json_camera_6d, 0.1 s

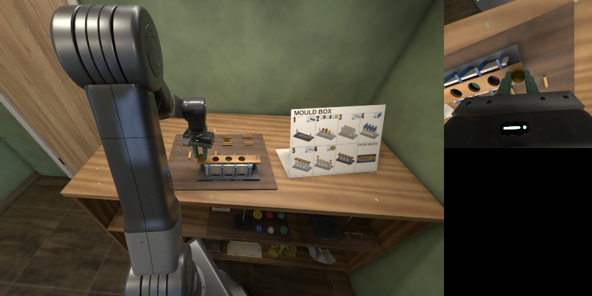R -89 34 752, 0 75 67, -97 -17 18, 27. Base. Head -34 42. Camera 1489, 0 -74 -67
{"arm": {"position": [-0.089, 0.034, 0.752], "rotation": [-0.246, 0.645, -0.724, -0.969, -0.166, 0.181], "gripper": 0.027}, "base": [0.000, 0.000, 0.000], "head": [-0.601, 0.731]}

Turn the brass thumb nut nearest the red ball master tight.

{"arm": {"position": [-0.090, 0.034, 0.751], "rotation": [-0.678, 0.490, -0.547, -0.735, -0.449, 0.508], "gripper": 0.021}, "base": [0.000, 0.000, 0.000], "head": [-0.602, 0.731]}
